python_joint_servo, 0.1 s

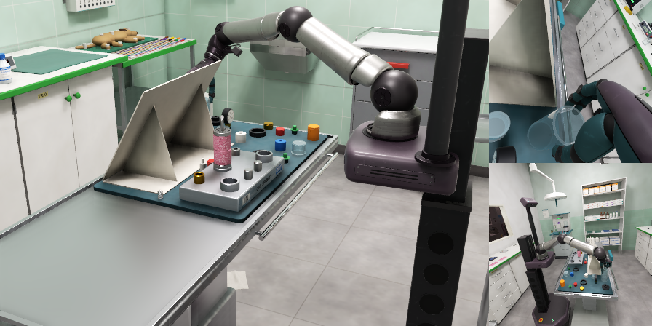R joints 24 67 -16 36 53 80 -97, 695 -215 118, 0 0 -100, 55 83 0, 54, tips 15 10 125, 24 79 126, 6 79 126, -10 40 66, -21 39 59. Torso joints 740. Base. Camera -77 1448 635, 32 -87 -37, -94 -35 0
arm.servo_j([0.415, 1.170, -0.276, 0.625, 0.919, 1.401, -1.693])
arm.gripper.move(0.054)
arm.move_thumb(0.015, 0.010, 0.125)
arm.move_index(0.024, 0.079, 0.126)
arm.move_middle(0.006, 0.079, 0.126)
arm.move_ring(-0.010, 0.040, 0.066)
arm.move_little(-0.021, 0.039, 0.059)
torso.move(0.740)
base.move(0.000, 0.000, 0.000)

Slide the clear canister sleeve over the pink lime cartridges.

arm.servo_j([0.418, 1.151, -0.277, 0.614, 0.913, 1.424, -1.675])
arm.gripper.move(0.037)
arm.move_thumb(0.016, 0.028, 0.123)
arm.move_index(0.023, 0.073, 0.125)
arm.move_middle(0.006, 0.072, 0.124)
arm.move_ring(-0.010, 0.040, 0.063)
arm.move_little(-0.021, 0.039, 0.056)
